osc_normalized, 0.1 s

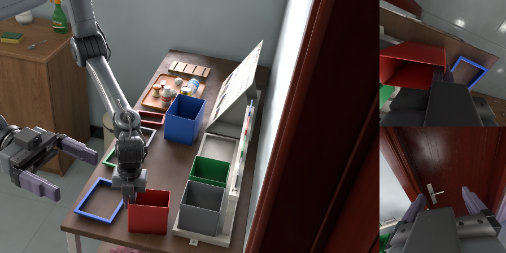R 438 -246 1286, 100 0 -4, 0 -100 0, 94. L 356 66 875, 0 0 -100, -92 -40 0, 7. Base. Camera 815 -651 1797, -30 75 -59, 90 44 9

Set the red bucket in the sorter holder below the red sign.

[0.000, 0.000, 0.000, 0.000, 0.000, 0.000, -1.00, -0.002, -0.006, 0.043, 0.000, 0.000, 0.000, 1.00, 0.000, 0.000, 0.000]
